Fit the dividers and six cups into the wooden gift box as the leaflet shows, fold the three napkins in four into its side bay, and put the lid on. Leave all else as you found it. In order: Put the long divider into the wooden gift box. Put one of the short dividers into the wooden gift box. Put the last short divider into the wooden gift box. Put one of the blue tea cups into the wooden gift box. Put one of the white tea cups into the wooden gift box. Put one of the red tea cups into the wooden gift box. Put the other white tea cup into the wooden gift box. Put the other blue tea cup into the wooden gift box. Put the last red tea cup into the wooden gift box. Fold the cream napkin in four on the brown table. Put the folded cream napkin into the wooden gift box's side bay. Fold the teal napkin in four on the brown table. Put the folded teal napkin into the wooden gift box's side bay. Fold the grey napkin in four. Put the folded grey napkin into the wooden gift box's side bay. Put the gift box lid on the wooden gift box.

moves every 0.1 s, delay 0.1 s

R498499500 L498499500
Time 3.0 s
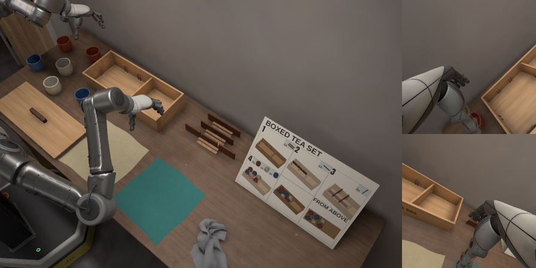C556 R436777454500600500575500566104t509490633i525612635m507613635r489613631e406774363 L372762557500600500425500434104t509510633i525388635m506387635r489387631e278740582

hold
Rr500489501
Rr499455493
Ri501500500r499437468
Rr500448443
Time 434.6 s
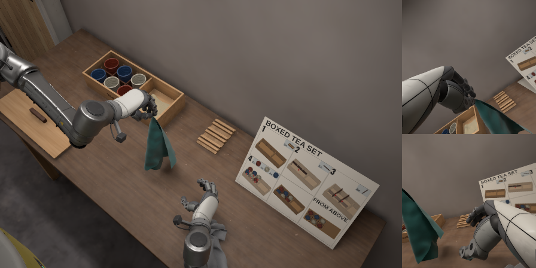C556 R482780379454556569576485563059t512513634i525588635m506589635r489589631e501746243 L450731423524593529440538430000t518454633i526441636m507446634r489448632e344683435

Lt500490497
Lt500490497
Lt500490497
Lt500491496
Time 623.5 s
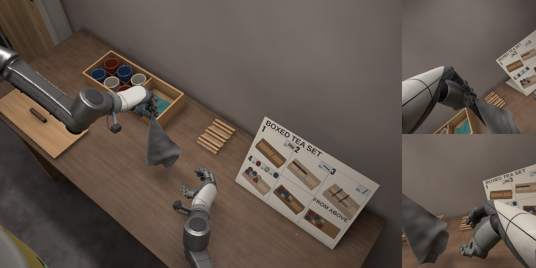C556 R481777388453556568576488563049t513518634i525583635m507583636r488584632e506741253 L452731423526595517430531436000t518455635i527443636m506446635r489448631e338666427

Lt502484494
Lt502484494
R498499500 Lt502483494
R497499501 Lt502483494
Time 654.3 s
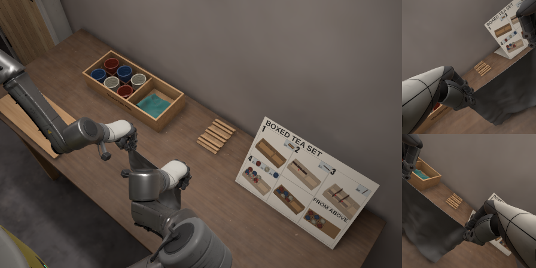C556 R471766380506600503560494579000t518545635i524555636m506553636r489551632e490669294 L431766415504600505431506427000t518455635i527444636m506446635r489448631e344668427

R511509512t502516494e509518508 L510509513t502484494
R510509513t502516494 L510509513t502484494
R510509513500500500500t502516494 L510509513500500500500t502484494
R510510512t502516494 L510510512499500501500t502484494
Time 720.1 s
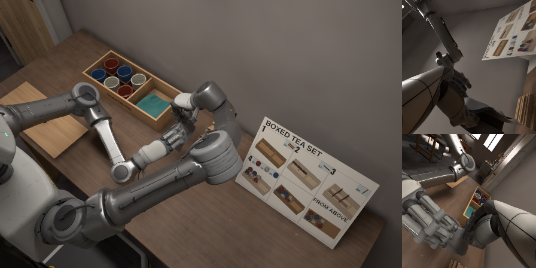C556 R473774448499600501421498561001t518545632i524562635m507562635r489558632e499688356 L467781434549533580434575509063t512488634i525410635m506408635r489411632e378765468

Rt500508497 L499494504t501497500m500505500r500503500
Rt500508497 L499495503m500505500
Rt500508497 Lt500497500i500502500m500501500r500505500
Rt500508497 Lt500499500i500500501m500501500r500501500
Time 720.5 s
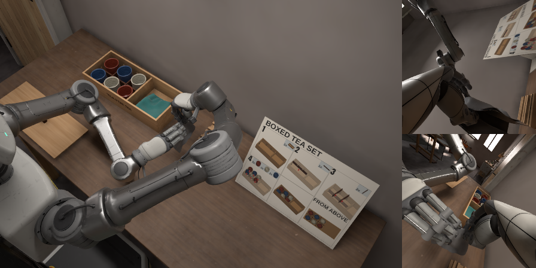C556 R473774448498600501421498561001t518545632i524562635m507562635r489558632e499688356 L467779436549533580434575509055t513485634i525414635m506413635r489413632e377764469

Rt500508497 Lr500499500
Rt500508497 Li500499500
Rt500508497
Rt500508497
Rt500508497
Rt500508497
Rt500508497
Rt500508497 Lt500499500i500501500m500501500r500502500
Rt500508497 L498498500t500498500r500504500
Rt500508497 L497498500t500493499i500504500m500502500r500505500
Rt500508497 L496498500t500498500i500502500m500502500r500502500
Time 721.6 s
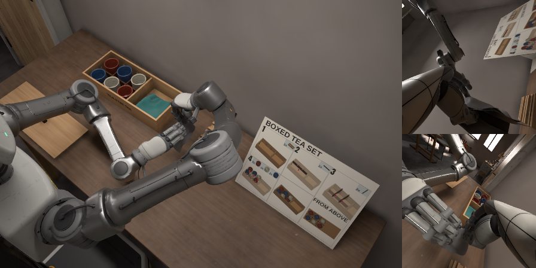C556 R473774448498600501421498561001t518545632i524562635m507562635r489558632e499688356 L467779436549533580434575509050t513482634i525415635m506415635r489417632e377764469

Rt500508497 L495498500t501497500i500505500m500505500r500503500
Rt500508497 L496498500t500497500i500505500m500505500r500503500
Rt500508497 L496498499i500505500m500505500r500504500
Rt500508497 L496498499t501496500i500504500m500505500r500504500
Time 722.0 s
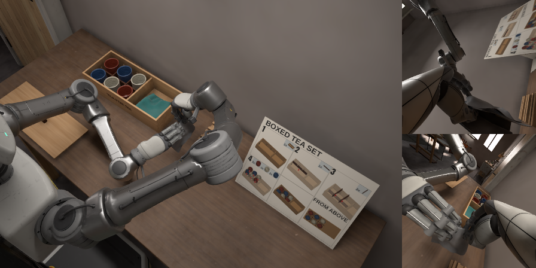C556 R473774448498600501421498561001t518545632i524562635m507562635r489558632e499688356 L466779436549533580434575509042t514478634i525420635m506420635r489420632e376764469

Rt500508497 L496498500t500499500i500501500m500501500r500505500
Rt500508497 L496498500t500494499i500504499m500501499r500505500
Rt500508497 L496498500t500499500i500503500m500502500r500502500
Rt500508497 L496498500499500499500t500497500i500504500m500504500r500503500
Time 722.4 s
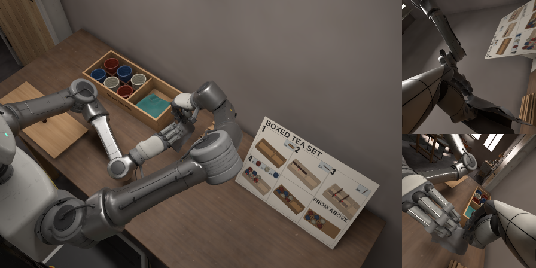C556 R473774448498600501421498561001t518545632i524562635m507562635r489558632e499688356 L465778436549533580434575509034t515474634i525424635m506423635r489426632e376764470

Rt500508497 L496498500497500497500t500498501i500503501r500503500
Rt500508497 L496498500497500496500t500497500i500504500m500504500r500504500
Rt500508497 L496498501497500497500t501496500i500505500m500504500r500504500e494508499
Rt500508497 L496498501497500497500t501496500i500505500m500504500r500503500
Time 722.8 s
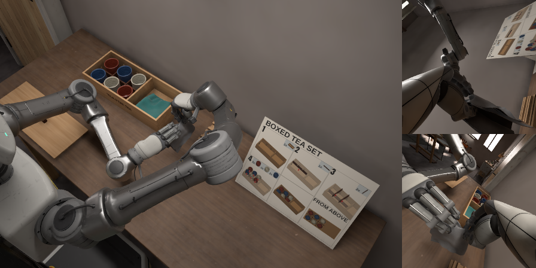C556 R473774448498600501421498561001t518545632i524562635m507562635r489558632e499688356 L464778436551534579437578507027t515472634i525429636m506427635r489429632e374766470

Rt500508497 L496498500497500497500i500505500m500504500r500504500
Rt500508497 L496498500497500496500t501497500i500504500m500504500
Rt500508497 L496498500497500496500t501496500i500504499m500504500r500504500e493511498
Rt500508497 L496498500497500497500i500503500m500504500r500503500
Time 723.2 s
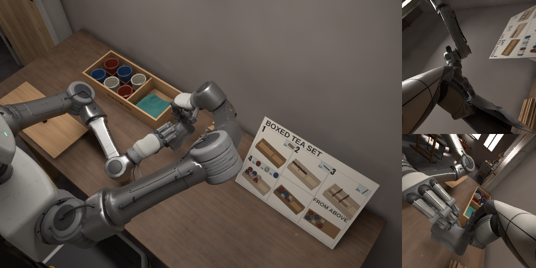C556 R473774448498600501421498561001t518545632i524562635m507562635r489558632e499688356 L462777436553536577442581502016t516467634i525435635m506433635r489434632e372770469

Rt500508497 L496498500496500497500t501496500m500504500
Rt500508497 L497497500495500494500t500498500i500499500m500500501r500501500
Rt500508497 L498496500493500492500t500496499i500503499m500501500r500504500
Rt500508497 L498496500492500492500t500501500i500501500r499500500
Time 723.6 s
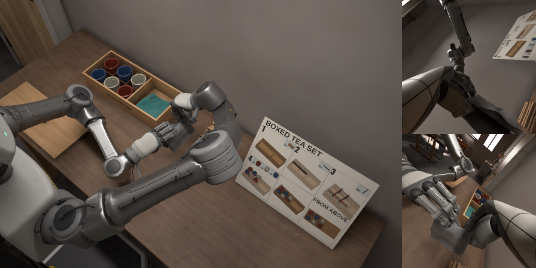C556 R473774448498600501421498561001t518545632i524562635m507562635r489558632e499688356 L462777436555537575447585497011t516463634i525437635m506436635r489437632e370773469

Rt500508497 L497496500492500492500t499500500i500499500r500501500e493513495
Rt500508497 L497496500492500492500t500495499i500501499m500502499r500503500e490519492
Rt500508497 L498496500492500492500t501489497i499505498m500503499e491518492
Rt500508497 L498496500492500491500t501487496i499507498m500503499e495512494
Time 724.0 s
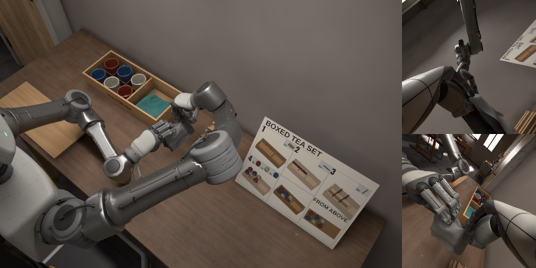C556 R473774448498600501421498561001t518545632i524562635m507562635r489558632e499688356 L461775436559540570457589485006t517460633i525438634m506437635r489440632e366780466

Rt500508497 L497496500493499491500t500491497m500503499
Rt500508497 L498496500493500492500t500493498r500501500
Rt500508497 L498496500493500492500t500494498
Rt500508497 L498497500495500495500t500495498r500502500
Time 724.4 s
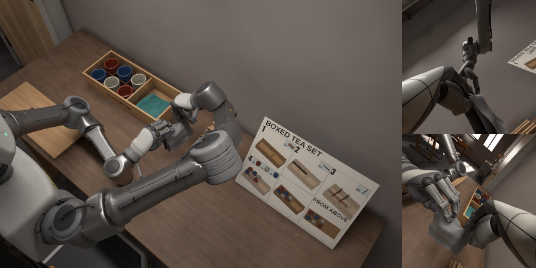C556 R473774448498600501421498561001t518545632i524562635m507562635r489558632e499688356 L461774436564541565468591475000t518455632i524441634m506440634r489442632e365783464

Rt500508497 L498499500498500498500t499498499i500503499m500501500
Rt500508497 Lt499500500i500501500
Rt500508497 Lt499501500m500500501
Rt500508497 Lt499501501
